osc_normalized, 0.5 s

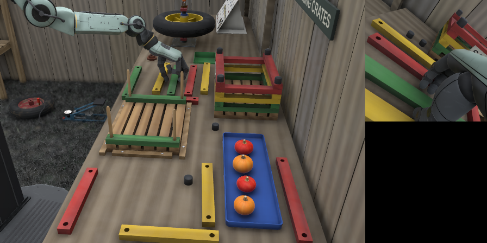R 618 378 880, 10 2 -100, 98 17 10, 39, tips 19 27 149, 31 85 150, 8 85 150, -13 48 80. Base. Camera 1001 -929 1483, -22 83 -52, 97 25 0

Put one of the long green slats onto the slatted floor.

[0.007, 0.003, -0.062, -0.031, 0.122, -0.001, 0.33, 0.000, 0.000, 0.000, 0.000, 0.000, 0.000, 0.000, 0.000, 0.000, 0.000, 0.000, 0.000, 0.000, 0.000, 0.000]
